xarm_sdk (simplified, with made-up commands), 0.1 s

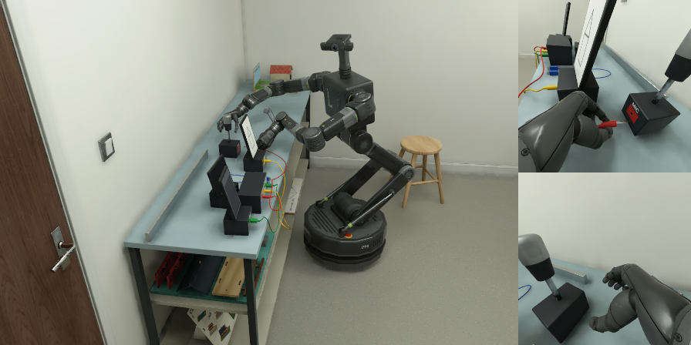R 669 -179 100, 34 64 -68, 93 -32 16, 70, tips 15 5 125, 21 89 125, 4 90 125, -12 90 122, -27 90 109. L 578 -11 47, 61 -38 -69, -53 -85 0, 0, tips 15 -36 124, 16 -57 125, 6 -45 63, -10 -43 56, -22 -42 50. Base. Camera 1204 2104 1078, -26 -84 -47, -95 32 -5
right.set_servo_cartesian([669.0, -179.2, 100.1, 166.5, -45.2, 80.6])
right.set_gripper_position(619)
right.move_thumb(15.2, 4.5, 124.5)
right.move_index(21.1, 89.2, 125.3)
right.move_middle(4.2, 89.7, 125.1)
right.move_ring(-12.5, 89.7, 121.9)
right.move_little(-27.3, 89.9, 108.9)
left.set_servo_cartesian([578.2, -11.1, 46.9, 179.9, -46.1, -31.9])
left.set_gripper_position(0)
left.move_thumb(15.4, -36.3, 123.6)
left.move_index(15.9, -57.2, 125.2)
left.move_middle(6.4, -44.9, 63.0)
left.move_ring(-10.1, -43.4, 55.6)
left.move_little(-22.0, -41.7, 50.4)
base.move(0.0, 0.0, 0.0)

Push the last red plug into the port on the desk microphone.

right.set_servo_cartesian([677.6, -172.9, 99.1, 175.8, -44.7, 74.8])
right.set_gripper_position(617)
right.move_thumb(15.3, 4.9, 124.0)
right.move_index(21.1, 89.7, 125.2)
right.move_middle(4.3, 89.6, 125.4)
right.move_ring(-12.5, 90.0, 121.9)
right.move_little(-27.8, 91.9, 108.2)
left.set_servo_cartesian([578.1, -11.1, 47.1, 179.8, -46.1, -31.9])
left.move_thumb(19.8, -61.4, 112.6)
left.move_index(21.1, -30.6, 111.6)
left.move_middle(6.4, -45.0, 63.5)
left.move_ring(-10.4, -42.8, 55.6)
left.move_little(-21.4, -41.3, 50.8)
base.move(0.1, 0.1, 0.0)
